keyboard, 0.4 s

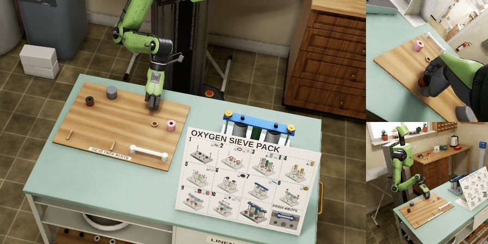R -46 1470 1294, -10 99 2, -13 0 -99, 39, tips 15 20 125, 24 74 125, 6 74 125, -10 40 66. Base. Camera 1500, 3 78 63, 100 -4 0

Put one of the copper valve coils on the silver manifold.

> x17 thumb 0 7 0 index 0 -7 0 middle 0 -7 0
